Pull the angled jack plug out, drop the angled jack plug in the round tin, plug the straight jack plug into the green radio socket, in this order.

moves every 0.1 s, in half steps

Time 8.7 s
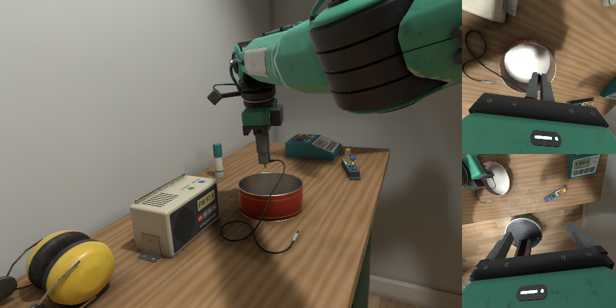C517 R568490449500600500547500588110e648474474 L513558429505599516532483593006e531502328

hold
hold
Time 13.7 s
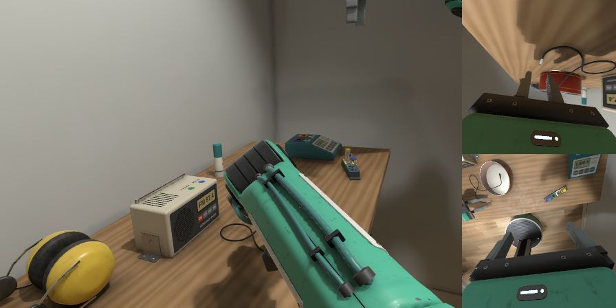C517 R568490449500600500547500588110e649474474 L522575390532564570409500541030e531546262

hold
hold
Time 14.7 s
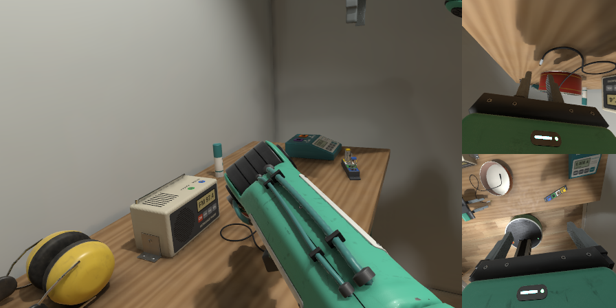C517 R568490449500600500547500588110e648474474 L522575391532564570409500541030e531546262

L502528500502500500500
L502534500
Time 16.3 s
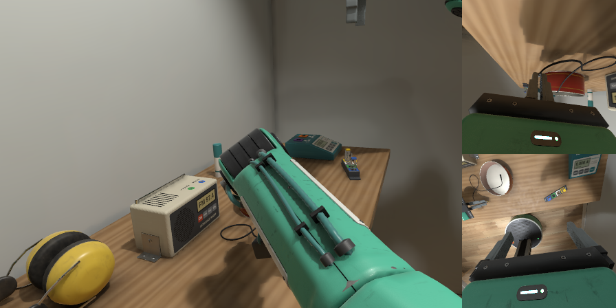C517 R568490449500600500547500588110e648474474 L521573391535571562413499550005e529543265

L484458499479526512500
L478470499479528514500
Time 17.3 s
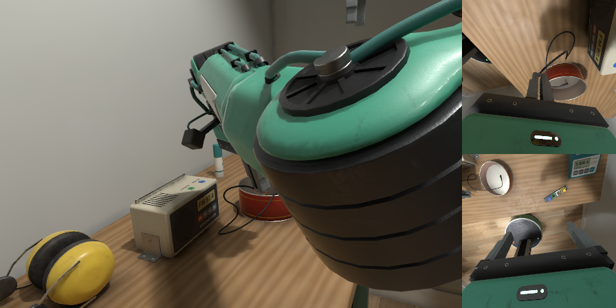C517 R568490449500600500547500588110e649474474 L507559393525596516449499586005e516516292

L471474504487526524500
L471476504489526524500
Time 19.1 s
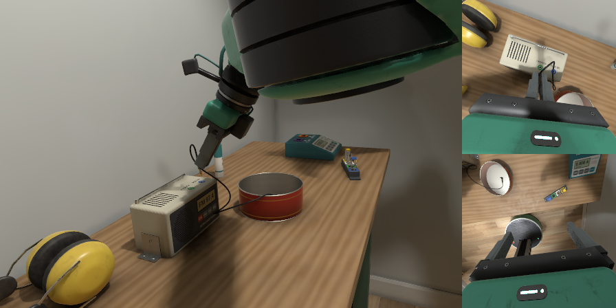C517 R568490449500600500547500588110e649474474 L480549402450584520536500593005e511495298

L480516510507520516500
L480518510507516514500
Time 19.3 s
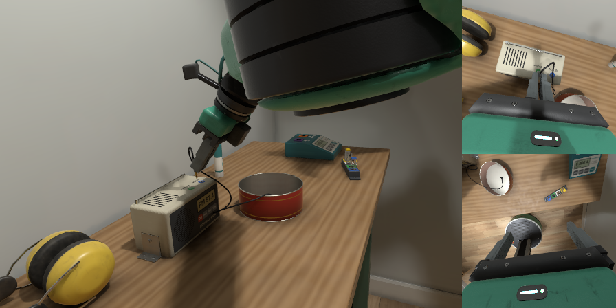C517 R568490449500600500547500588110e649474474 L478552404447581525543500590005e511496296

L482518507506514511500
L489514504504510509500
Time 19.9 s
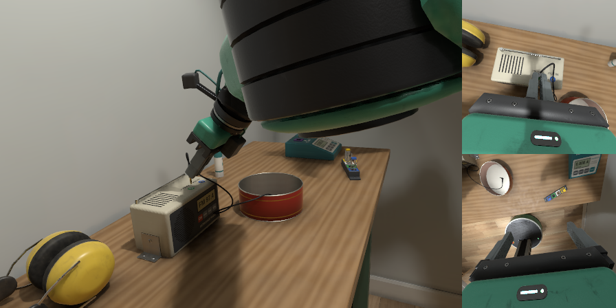C517 R568490449500600500547500588110e649474474 L476554405444577531548500588005e511499295

hold
hold
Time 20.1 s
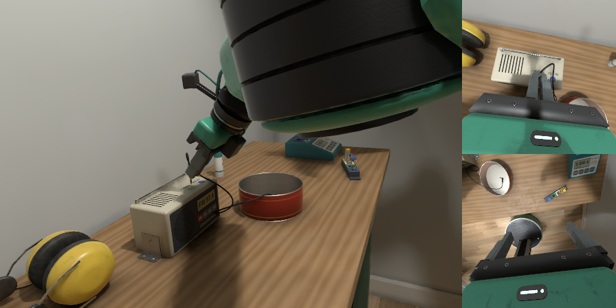C517 R568490449500600500547500588110e649474474 L476554405444577531548500588005e511499295

hold
hold
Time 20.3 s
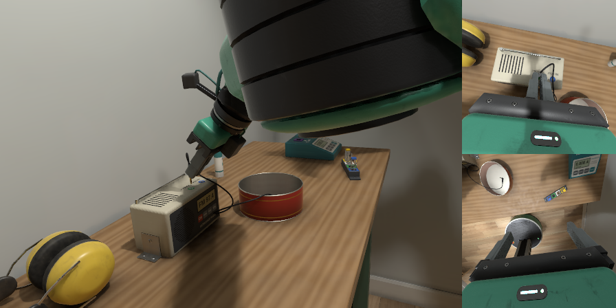C517 R568490449500600500547500588110e649474474 L476554405444577531548500588005e511499295

hold
hold
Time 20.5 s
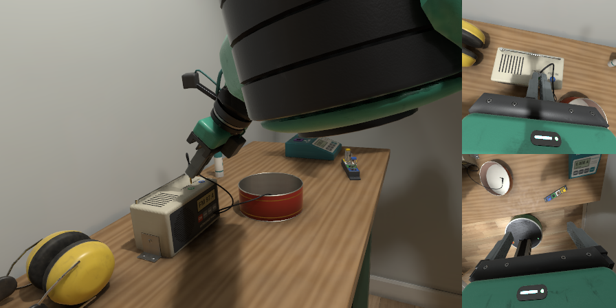C517 R568490449500600500547500588110e649474474 L476554405444577531548500588005e511499295

hold
hold
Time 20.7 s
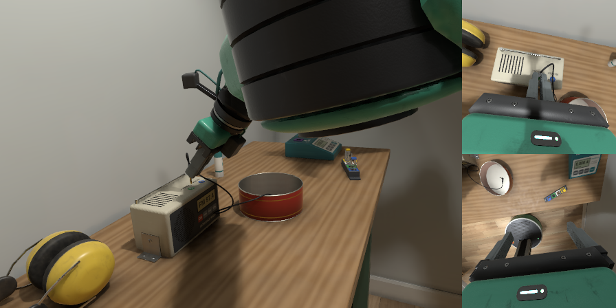C517 R568490449500600500547500588110e649474474 L476554405444577531548500588005e511499295

L499502496
L499506496
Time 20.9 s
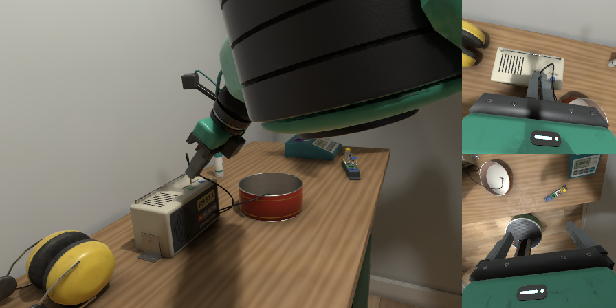C517 R568490449500600500547500588110e649474474 L475555405444577531548500588005e511499295

L499510496
L501512496
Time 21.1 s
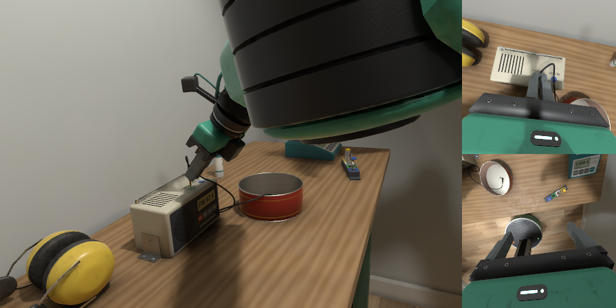C517 R568490449500600500547500588110e649474474 L475556405444577531548500588005e511499295

L501512496
L501510496
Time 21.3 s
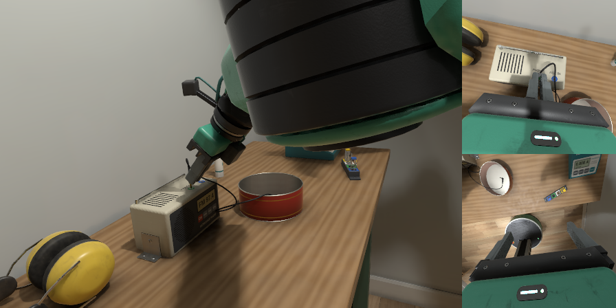C517 R568490449500600500547500588110e649474474 L475557405444577531548500588005e511500295

L501512496
L501514496
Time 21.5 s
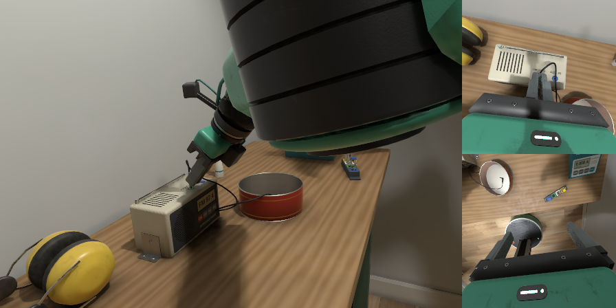C517 R568490449500600500547500588110e649474474 L475558405444577531548500588005e511501295

L500516498
L500516498
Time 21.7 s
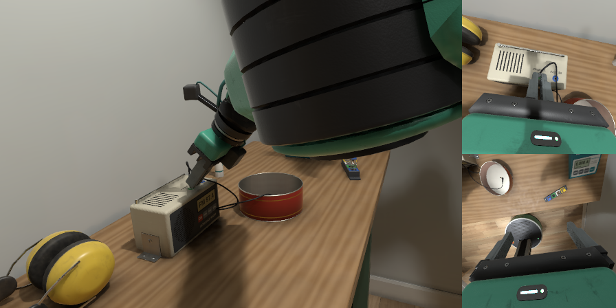C517 R568490449500600500547500588110e649474474 L475559405444577531548500588005e512502295

R500498498
hold
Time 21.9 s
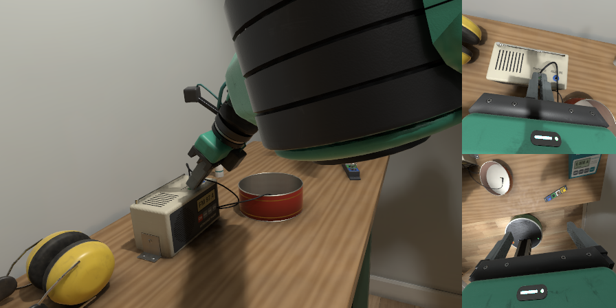C517 R568490449500600500547500588110e649474474 L475560405444577531548500588005e512502295

hold
L501502496
L501498496e499492506
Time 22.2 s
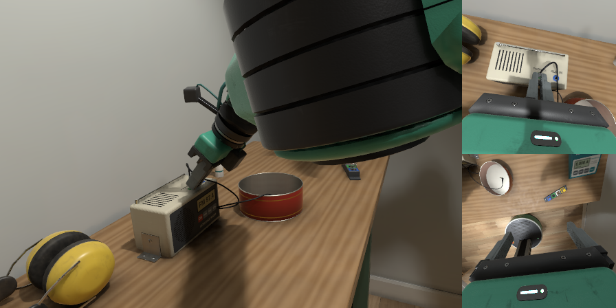C517 R568490450500600500547500588110e649474474 L475560405444577531548500588005e512502295

L500496498
hold
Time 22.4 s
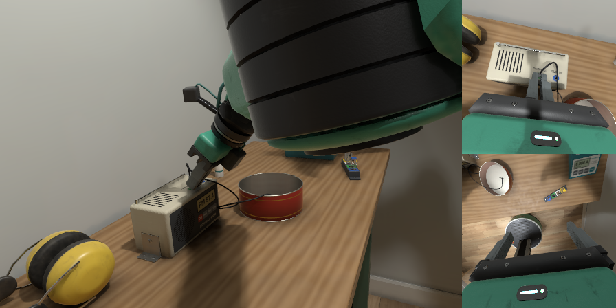C517 R568490450500600500547500588110e649474474 L475560405444577531548500588005e511501295

hold
L500496498500500500521
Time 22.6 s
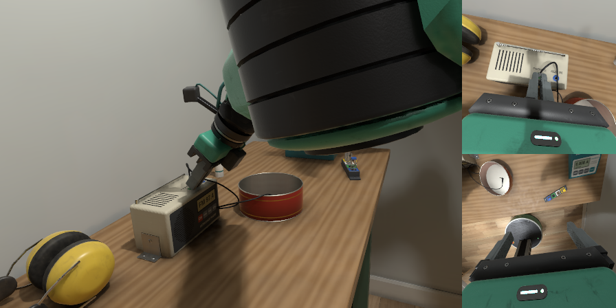C517 R568490449500600500547500588110e649474474 L475560405444577531548500588009e512501295

hold
hold
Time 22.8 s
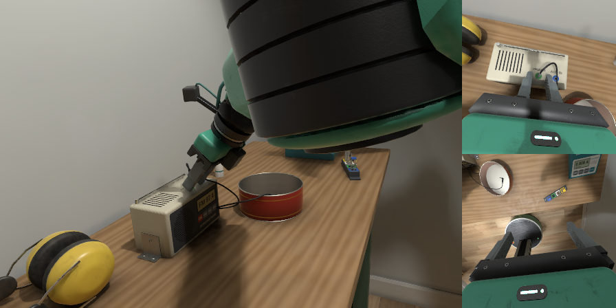C517 R568490450500600500547500588110e649474474 L475560405444577531548500588026e512501295

L501498496
L508490493
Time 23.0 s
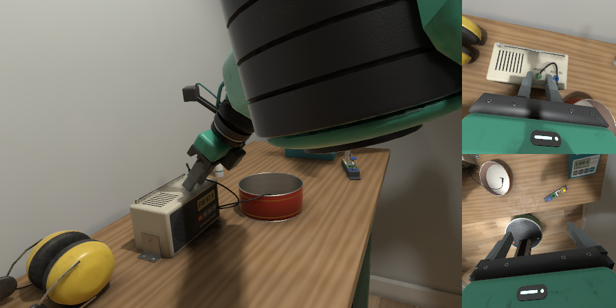C517 R568490450500600500547500588110e649474474 L475559405444577531548500588026e512501295

L519474488
L531456480
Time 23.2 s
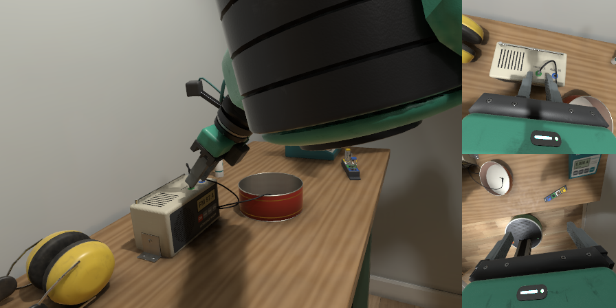C517 R568490450500600500547500588110e649474474 L478556404444577531548500588026e511500294

L542440474
L547432471
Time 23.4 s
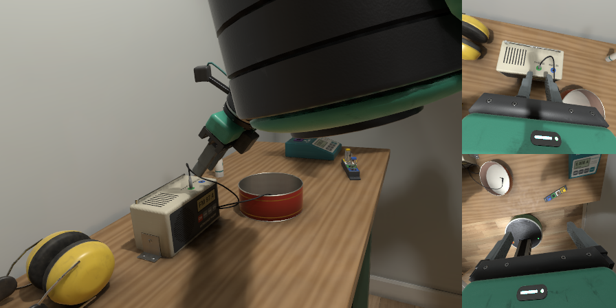C517 R568490449500600500547500588110e649474474 L482550401444577531548500587026e509498291

L549432471e488468479
L542442474e491470486
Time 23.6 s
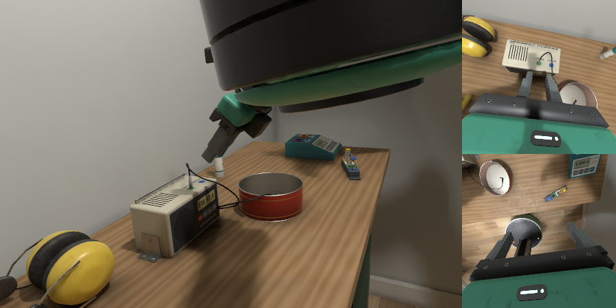C517 R568490449500600500547500588110e649474474 L487543398444577531548500587026e508494288

L531456480e494476491
L519474488
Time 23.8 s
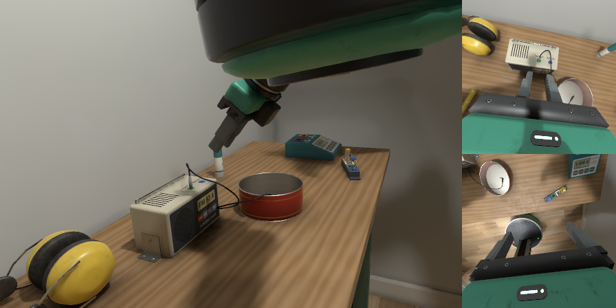C517 R568490449500600500547500588110e649474474 L490539397444577531548500588026e507492287

L508488493
hold
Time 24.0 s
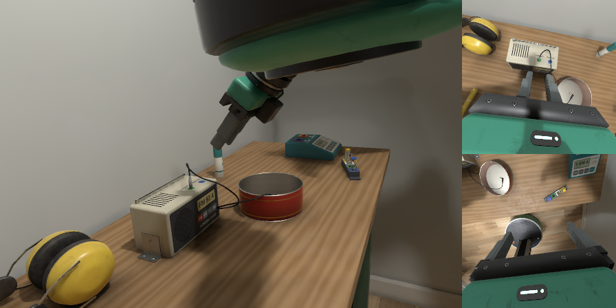C517 R568490449500600500547500588110e649474474 L491538396444577531548500588026e507491286

hold
hold
L503498496
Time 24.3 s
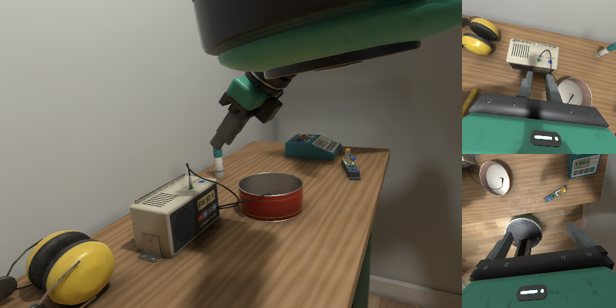C517 R568490449500600500547500588110e649474474 L490538396444577531548500588026e507491286

hold
hold
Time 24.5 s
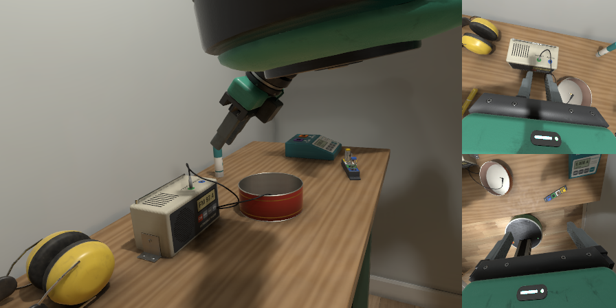C517 R568490449500600500547500588110e649474474 L491538396444577531548500588026e507491286

hold
hold
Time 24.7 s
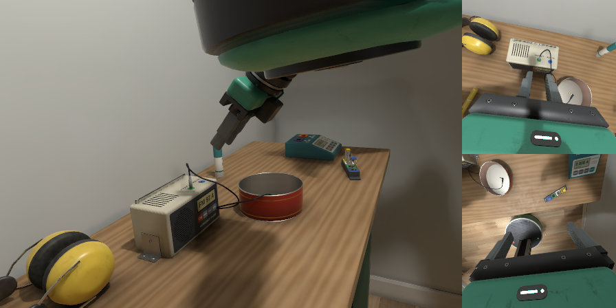C517 R568490449500600500547500588110e649474474 L491538396444577531548500588026e507491286

hold
hold
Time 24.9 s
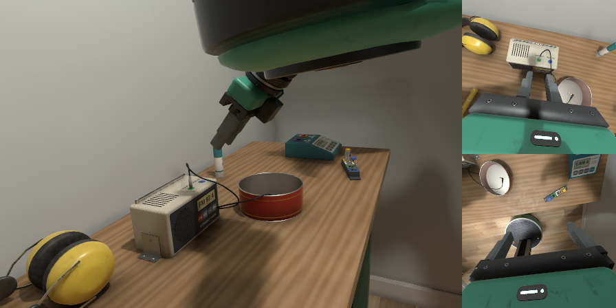C517 R568490449500600500547500588110e649474474 L491538396444577531548500588026e507491286

hold
hold
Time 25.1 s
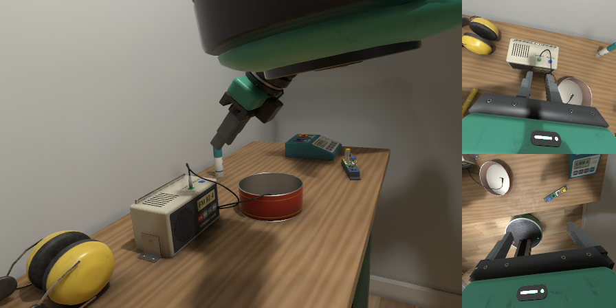C517 R568490449500600500547500588110e649474474 L491538396444577531548500588026e507491286

done
